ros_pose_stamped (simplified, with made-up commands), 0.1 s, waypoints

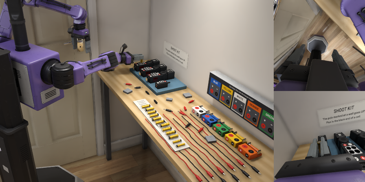R 791 -168 111, 87 -48 -8, -48 -88 0, 13. L 440 20 226, 0 0 -100, 0 -100 0, 94. Base. Camera -684 -1182 823, 72 51 -48, 58 -81 1
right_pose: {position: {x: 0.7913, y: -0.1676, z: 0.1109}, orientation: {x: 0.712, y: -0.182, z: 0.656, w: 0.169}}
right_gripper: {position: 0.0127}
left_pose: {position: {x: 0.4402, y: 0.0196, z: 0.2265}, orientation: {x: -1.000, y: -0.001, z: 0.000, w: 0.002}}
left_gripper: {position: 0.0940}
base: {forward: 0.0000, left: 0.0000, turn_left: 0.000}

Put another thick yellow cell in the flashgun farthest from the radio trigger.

right_pose: {position: {x: 0.7885, y: -0.1672, z: 0.1029}, orientation: {x: 0.697, y: -0.179, z: 0.673, w: 0.173}}
right_gripper: {position: 0.0000}
left_pose: {position: {x: 0.4402, y: 0.0192, z: 0.2266}, orientation: {x: -1.000, y: -0.001, z: 0.000, w: 0.002}}
base: {forward: 0.0000, left: 0.0000, turn_left: 0.001}
